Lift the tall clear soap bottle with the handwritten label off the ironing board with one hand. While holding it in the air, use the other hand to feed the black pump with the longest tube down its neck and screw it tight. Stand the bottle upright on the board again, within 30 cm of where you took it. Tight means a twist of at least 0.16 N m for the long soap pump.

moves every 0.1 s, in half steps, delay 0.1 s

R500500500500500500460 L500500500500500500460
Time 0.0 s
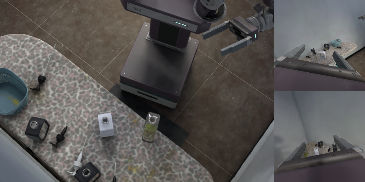C567 R448739462501507400400496499110e497699513 L575756406411509456463544582110e605702463

R495508496503500499460 L494500499503502499460
R487522490504502500460 L486502498508504497460
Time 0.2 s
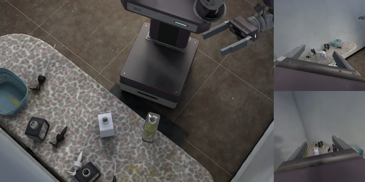C567 R448739462501507400400496499083e497699513 L575756406411509456464543582110e605702463

R474544480507504499460 L472502499517506497460
R465566471512506497500 L459504499524510495482
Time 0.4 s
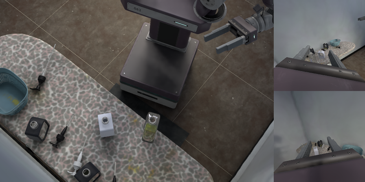C567 R447742461500509400400496499046e496700513 L574757405410512458466541585070e604702463

R456584465518506495500 L448504499530514492500
R452596461520506496500 L442506498533514491500
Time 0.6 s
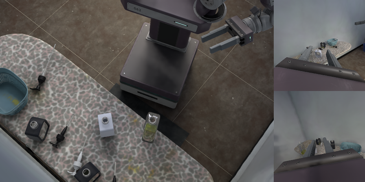C567 R443750457499514401400498501031e492700513 L569757405409517463470533590056e601701464

R451602458521508496500 L438506501535514491500
R451604458523510497500 L436504500535514489500
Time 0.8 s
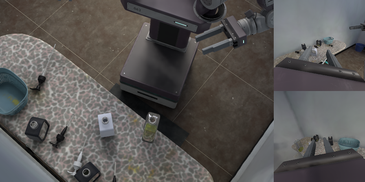C567 R438760453497520402400499502031e486701514 L562758405408524471476522594056e598701465

R450604460523510497500 L438504501535514489500
R452602461523510497500 L438502501535514489500
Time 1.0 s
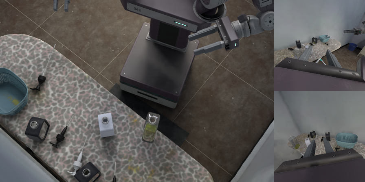C567 R433771449495528404400500505031e479703513 L555758405407531479482511598056e595700465

R452604461523510497500 L437502503535514489500
R452604461523510497500 L437502505535512489500
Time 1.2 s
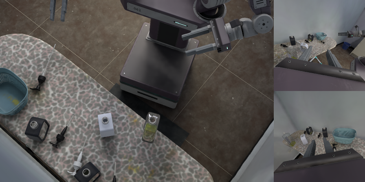C567 R428782444492535407400501508031e472706510 L549758405408537489487498599056e594700465

R452604461523510497500 L437502505536512492500
R452602461523510497500 L435502504537512490500
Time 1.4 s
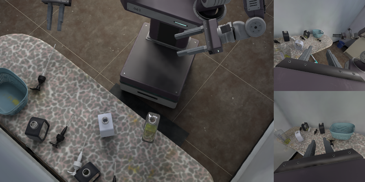C567 R424790441491540409401501511031e465710507 L544759406409540496491489599056e592701463

R454602460523510497500 L435502504535512489500
R454602462521512496500 L437500505535512489500
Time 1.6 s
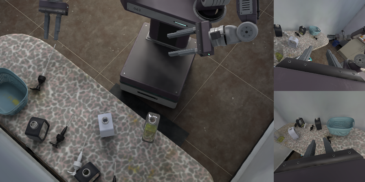C567 R419801437489548413401501513031e459714503 L537759406410544506494476597056e591702459

R456598465521512498500 L437500505535512489500
R460590467520510500500 L436498506537512490500
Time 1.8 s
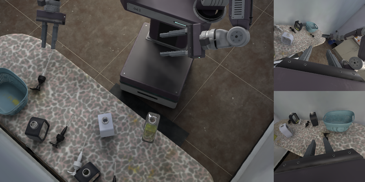C567 R413814432486556418402502518031e453720498 L528759407413546518498461592056e589703455

R468572473516508498500 L436498506537512490500
R478552481512508499500 L436498506535510489500
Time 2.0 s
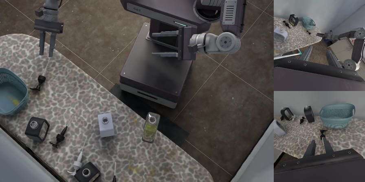C567 R410821429485560421402501520031e449725493 L523759407415547526500452588056e586705449

R487528490508506501500 L439498508533510491500
L444496508532508492500
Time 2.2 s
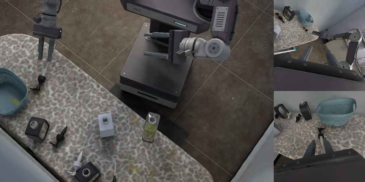C567 R407828427484563424403501522031e447729490 L516759407419547535501441581056e583708443

L456496506527506493500
R501498503 L469498506518506495500
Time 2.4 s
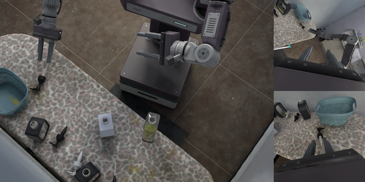C567 R406829426482565426403500523031e447730489 L508759408422544545501430571056e579711438

L482500505510504498500
hold
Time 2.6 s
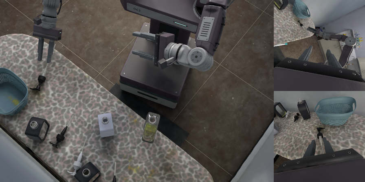C567 R406829426482565426403500524031e447730489 L505759409425543549501426567056e576714435

hold
hold
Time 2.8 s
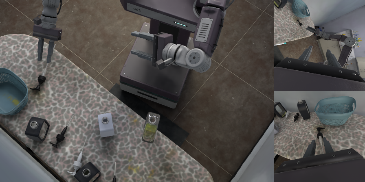C567 R406829426482565426403500524031e447730489 L504759409425543550502425566056e575715434

hold
hold
R504496502 L504498502
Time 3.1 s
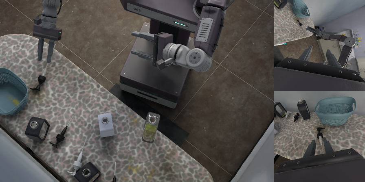C567 R406829426482565426403500524031e447730489 L504759409424543550502425567056e575715434

L505496502
hold
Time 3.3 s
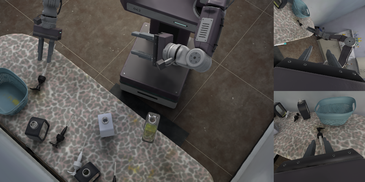C567 R407829426482565426403500524031e447729489 L505759409424543550501425567056e575715434

hold
hold
R499510493
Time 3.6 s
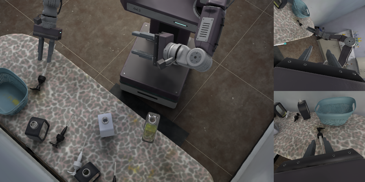C567 R407829426482565426403500524031e448729489 L505759409424543550502425567056e575715434

R494524484
R492538474
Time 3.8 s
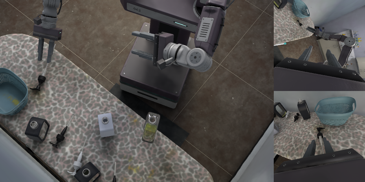C567 R406830426482565426403500524031e447730488 L505759409424543550502425567056e575715434

R492546468
R493544471
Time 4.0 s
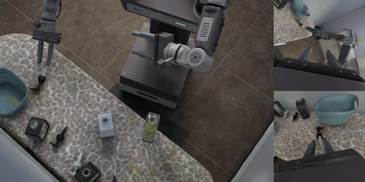C567 R406832424482565426403500523031e445734486 L505759409424543550502425567056e575715434

R494536475
R496526480
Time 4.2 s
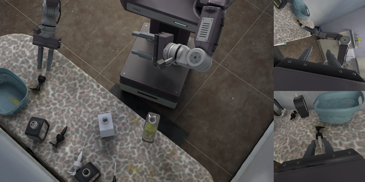C567 R405838420482565426403500523031e444739483 L505759409424543550501425567056e575715434

R498518486
R500508491
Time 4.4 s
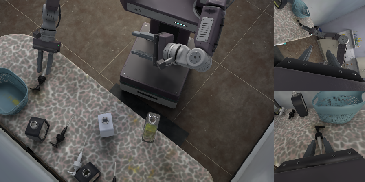C567 R404842418482565426403500523031e443742482 L505759409424543550501425567056e575715434

hold
R502498501
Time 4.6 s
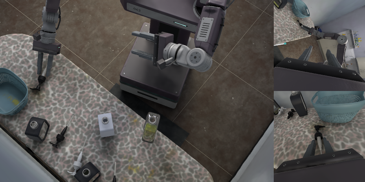C567 R403844416482565426403500523031e443744481 L505759409424543550501425567056e575715434

R501498503500500500495
hold
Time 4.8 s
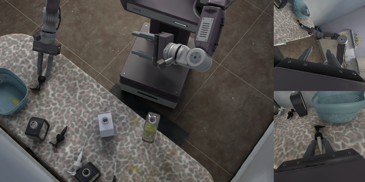C567 R403844416482565426403500524031e443744481 L505759409424543550502425567056e575715434

hold
R502496501500500500495
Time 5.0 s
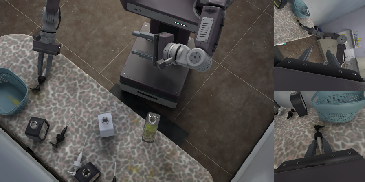C567 R403844416482565426403500524026e442744481 L505759409424543550502425567056e575715434

hold
R502498501500500500495
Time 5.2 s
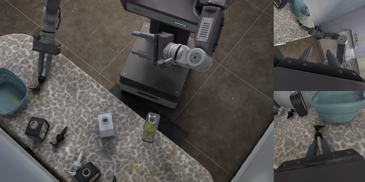C567 R403844416482565426403500524021e442744481 L505759409424543550502425567056e575715434

hold
R502498501499500502495
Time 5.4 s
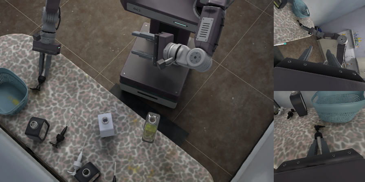C567 R403844416482565426403500524016e442744481 L505759409424543550502425567056e575715434

hold
hold
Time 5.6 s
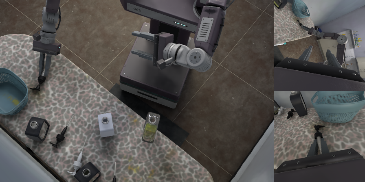C567 R403844416482564426403500524014e442744481 L505759409424543550502425567056e575715434

hold
R502498501500500500496
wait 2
R503480503 L502500501
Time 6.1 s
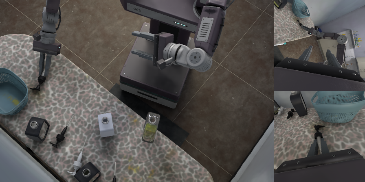C567 R403844416482564426403500523014e442744481 L505759409424543550502425567056e575715434

R506458507 L499500502503500499500
R510434511498496499500 L497498503
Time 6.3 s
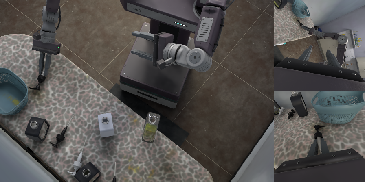C567 R403841417482564426403500524014e443743481 L505759409424543550501425566056e575715434

R518418514497492501500 L495496502505502498500
R537412514493484501500 L490498502507502499500
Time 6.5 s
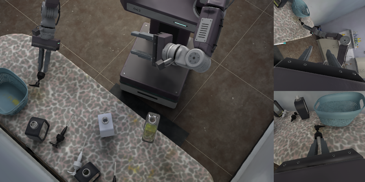C567 R404834418483564425402500522014e445738483 L504759409425542550501424565056e575715434

R558412513490476502500 L488498503508502497500
R576414512488468503500 L483498503510502498500
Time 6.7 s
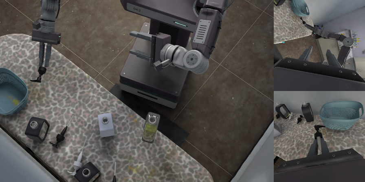C567 R407827419485563423402499518014e448731486 L503759409426542552501423564056e574716433

R586414512485462504500 L481496503511502496500
R591416512482460505500 L479498504512502497500
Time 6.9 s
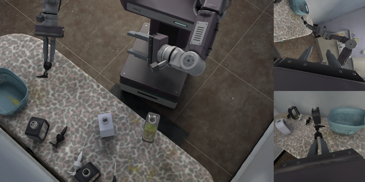C567 R417816421495558419400498505014e451725489 L500759410427541555501420560056e573718431

R591416512482460505500 L477498503512504497500
R590416514483460503500 L476498505515504496500
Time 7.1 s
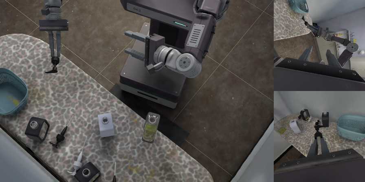C567 R426808422505554416400495492014e455720492 L498759410428539557500417556056e571720430

R592416515483460503500 L476498505515504496500
R593416517482460505500 L476498505512502497500
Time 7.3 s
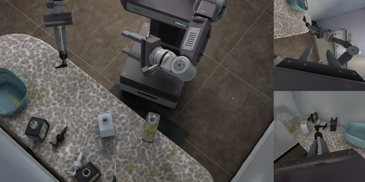C567 R435799423515549414403493479014e459716495 L495759410430538561499415552056e568723427

R591416517482460505500 L480498504512502497500
R590416518485460504500 L483498503511502496500
